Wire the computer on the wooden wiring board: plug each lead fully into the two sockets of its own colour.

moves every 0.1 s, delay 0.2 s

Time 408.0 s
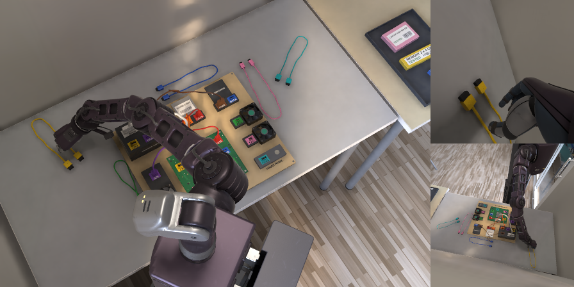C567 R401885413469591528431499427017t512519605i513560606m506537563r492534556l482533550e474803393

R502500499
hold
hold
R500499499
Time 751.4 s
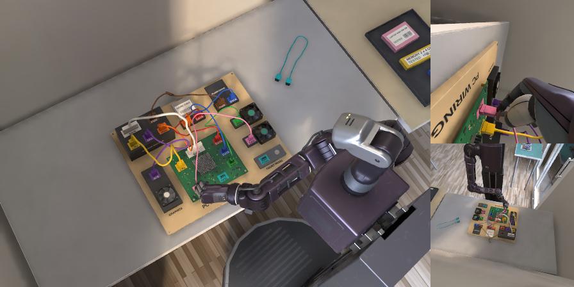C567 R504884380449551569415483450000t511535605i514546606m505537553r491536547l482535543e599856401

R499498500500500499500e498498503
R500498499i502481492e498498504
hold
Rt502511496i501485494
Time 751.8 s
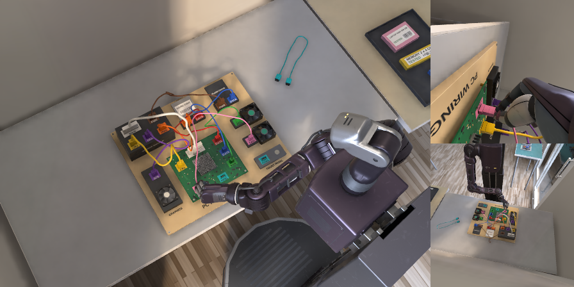C567 R504883380450552569415484450000t512535605i515545606m505537553r491536547l482535543e599856402

Rt502508497i501489496
Rm500500501r500500501l501499501
Rt503508498
Rm500500502r500500502l501499502
R500498500l500500501
hold
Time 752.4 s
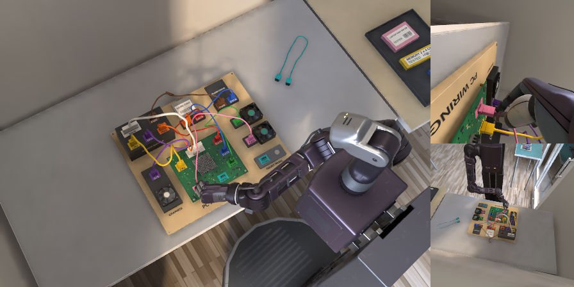C567 R504883379450553569415485450000t511535605i514546606m505537554r491536548l482534544e599856402

hold
Rt502509497i501487495
Rt502510497i501485495m500500499r500500499
Rt502508497i501488496m501500500r500499500
Rt503498499i501497499m500499503r500499502l501499502
Rt502488500i499509500m500499506r500499503l500499502
Rt502486500i499513500m500499506l501498503
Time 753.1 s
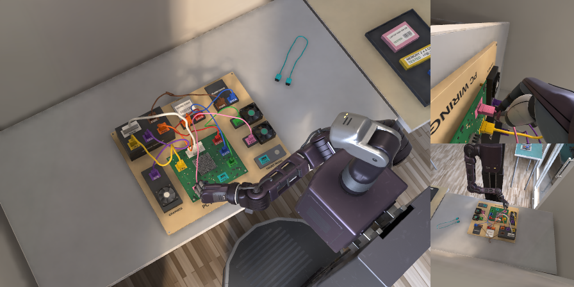C567 R504883379450553569415485450000t510535605i513546606m506537555r491535549l482534544e599856402

Rt501487500i499515498m500500505l501498503
R500501499t500493500i499509499m500500502r500500502
Ri500503500
Rr500500502l500501501
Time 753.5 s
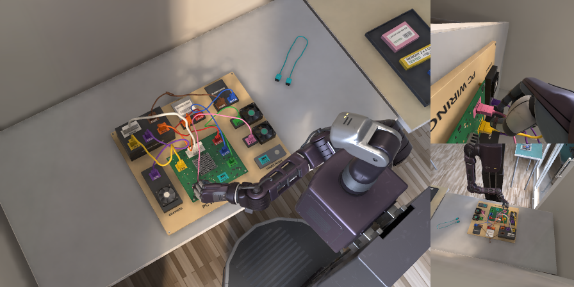C567 R504882380450552569415484450013t513521605i513558605m505536562r491534552l482532548e599856402

R503498495i500499500r500500502
R509494488
R513486483l500500501
R513474482l500500501
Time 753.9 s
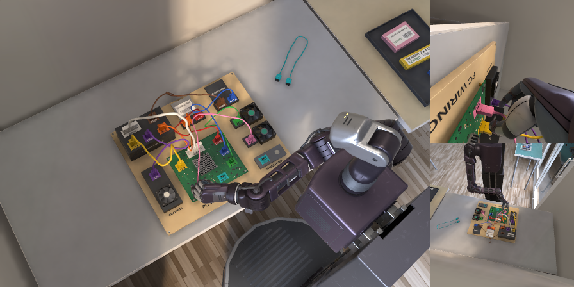C567 R505882379450552569415484450015t512520605i513559606m505536562r491534554l482532549e599856402

R509470487
R503474494
R500483498
hold
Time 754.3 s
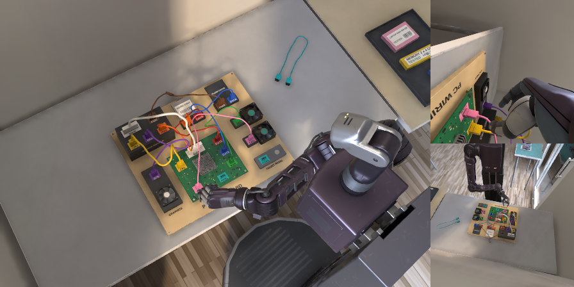C567 R510873373450553569415484450015t512520605i513559605m505536562r491534555l482532550e600857400

hold
hold
hold
hold
R499501500
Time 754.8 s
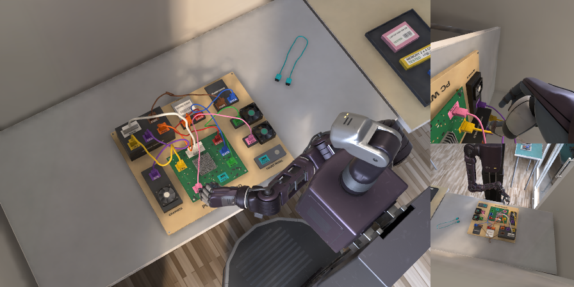C567 R510869372450552569415485450015t512520605i513559605m505536562r491534555l482533550e599857400

hold
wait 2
B498497502
B493489509
B487477519
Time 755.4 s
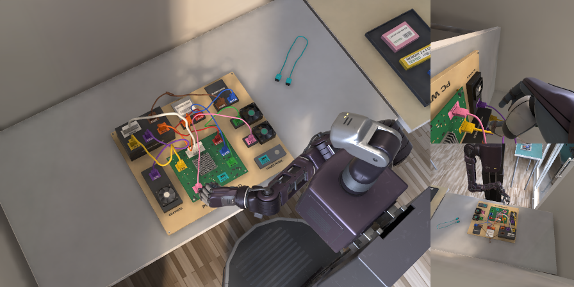C567 R510869372450552569415485450015t512520605i513559605m505536562r491534555l482533550e599857400

B480465529
B475455536
B472448541
B471446543
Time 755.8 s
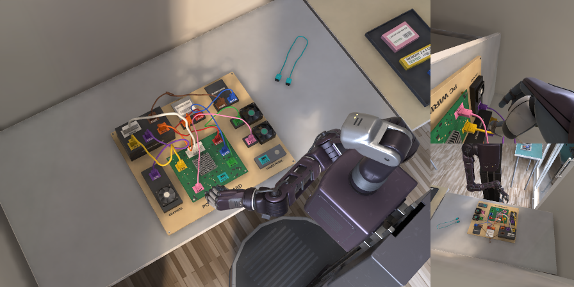C567 R517869370447553566417485446015t512520605i513559605m505536562r491534555l482533550e606857402

B471447543
B473451540
B476457535
B481466527
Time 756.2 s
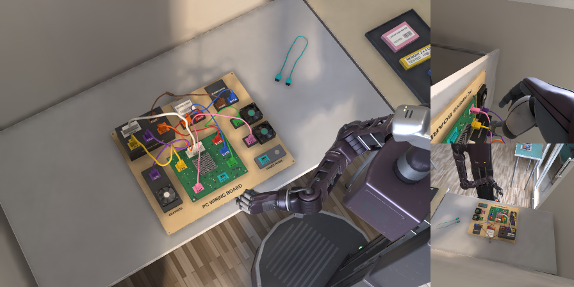C567 R539869366439552559425484436015t512520605i513559605m505536562r491534555l482533550e622857409

B488478517
B495490508
hold
hold
